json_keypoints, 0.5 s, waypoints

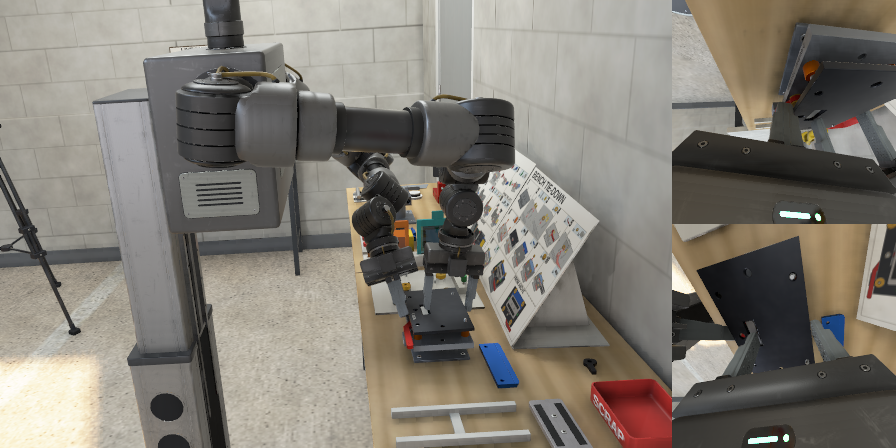R 431 28 86, -12 0 -99, 99 0 -12, 72. L 341 39 70, 21 -59 -78, 96 0 27, 0. Base. Camera 232 -1069 637, -1 95 -32, 100 -1 -6
{"right": {"points": [444.8, 28.1, 205.5, 385.1, 27.8, 91.7, 476.4, 28.2, 80.9]}, "left": {"points": [315.6, 109.0, 163.8, 351.0, 38.5, 72.9, 331.7, 38.6, 67.5]}, "base": [0.0, 0.0, 0.000]}

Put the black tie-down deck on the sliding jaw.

{"right": {"points": [456.4, 28.8, 194.2, 384.4, 28.3, 88.0, 472.5, 29.0, 66.9]}, "left": {"points": [319.0, 109.2, 153.7, 356.1, 39.1, 63.1, 336.9, 38.9, 57.5]}, "base": [-0.1, 0.0, 0.000]}
